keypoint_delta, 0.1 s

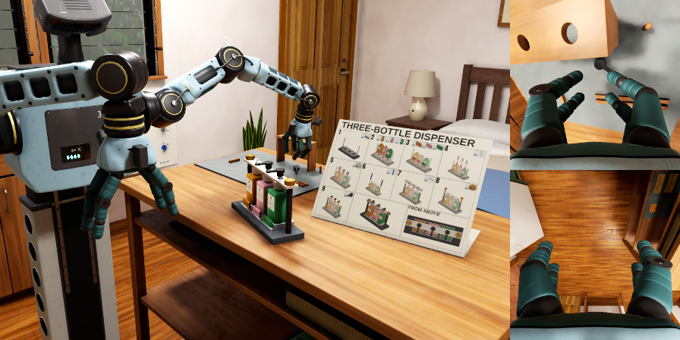R -195 299 691, 0 100 0, 74 0 67, 112, tips 19 -66 131, 19 66 131, -19 66 131, -19 -66 131. L 148 459 1640, -15 95 26, 53 30 -79, 32, tips 18 24 131, 19 -24 131, -19 -24 131, -19 24 131. Base. Camera 548, 0 31 95, 100 -1 0

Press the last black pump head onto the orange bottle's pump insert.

R499500500501500499501500499 L498515500498500505502502497i500500500m500500500r500500500 B500500500
